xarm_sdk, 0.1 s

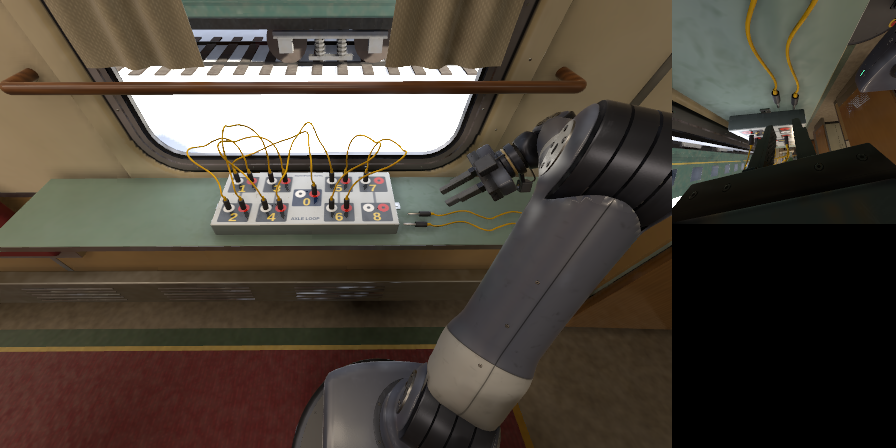R 480 -109 81, -3 73 -68, -98 -16 -13, 26. Base. Head 0 50. Camera 18 153 521, 65 0 -76, 0 -100 0
arm.set_servo_cartesian([480.3, -109.1, 81.4, -169.1, 46.0, -73.0])
arm.set_gripper_position(199)
base.move(0.0, 0.0, 0.0)
head.move(0.0, 49.6)

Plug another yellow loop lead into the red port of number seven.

arm.set_servo_cartesian([487.3, -131.0, 63.6, -175.3, 52.3, -83.0])
base.move(0.0, 0.2, 0.0)
